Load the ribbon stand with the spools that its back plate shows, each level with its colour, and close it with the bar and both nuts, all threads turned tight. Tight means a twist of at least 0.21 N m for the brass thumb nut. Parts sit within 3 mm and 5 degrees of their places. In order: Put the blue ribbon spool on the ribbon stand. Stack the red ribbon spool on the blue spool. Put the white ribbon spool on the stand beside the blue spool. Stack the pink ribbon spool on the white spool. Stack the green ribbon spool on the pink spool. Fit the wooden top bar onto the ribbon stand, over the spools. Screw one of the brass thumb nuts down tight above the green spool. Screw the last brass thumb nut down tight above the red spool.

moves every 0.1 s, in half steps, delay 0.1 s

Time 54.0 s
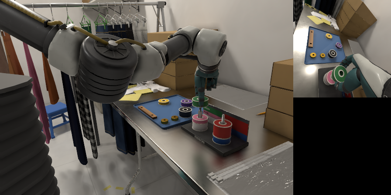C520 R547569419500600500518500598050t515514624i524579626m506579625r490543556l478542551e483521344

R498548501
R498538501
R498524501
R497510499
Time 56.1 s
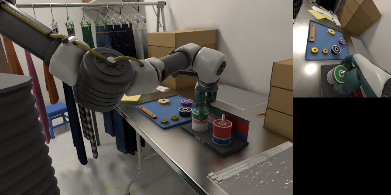C520 R547578419500600500518500598066t515506624i524588626m506587625r490540565l479540557e481525346

R468460523500516500500l500500502
R438488548500528500500
R419512560500534500500
R416518565500538500500t500506500i500496500m500494500
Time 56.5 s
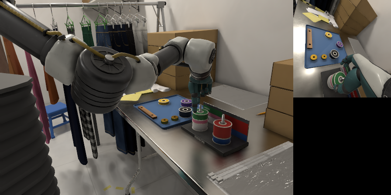C520 R539573426500600500532500595066t515506624i524588626m506587625r490540566l479539559e476530344

R418522565500538500500t500512500i500490500m500488500
R418522565500538500500t500511500i500490500m500488500
R420520564500538500500t500510500i500489500m500488500
R421520561500538500500t500508500i500495500m500495500
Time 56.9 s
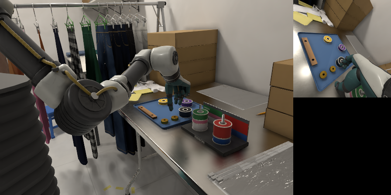C520 R521578439500600500556500583044t515517625i524578626m506575625r490540566l479539560e459547358

R421520561499538498500t500503500i500494500m500496500
R419520562499538498500t500503500i500495500
R419518562497536499500t500502499i500496499m500498499
R423516561498534501500t501509498i500495499m500495499r500500498l500500498
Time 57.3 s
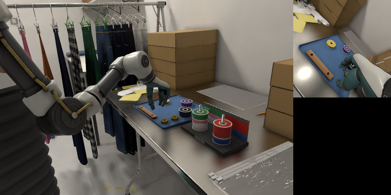C520 R505583452500600501577500564032t515523625i524570626m506570625r490540566l479539560e437556378

R431510554500530500500t500501500i500500499m500500501r500500501l501500500
R449504538499524498500i500501501m500501501r500500501
R471500520499514498500i500502501r500500501l500500501
hold
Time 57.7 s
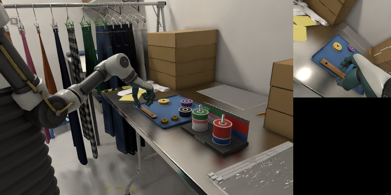C520 R492585463500600500588500547029t515525624i524569626m506569626r490540566l479539559e423555390

hold
hold
hold
hold
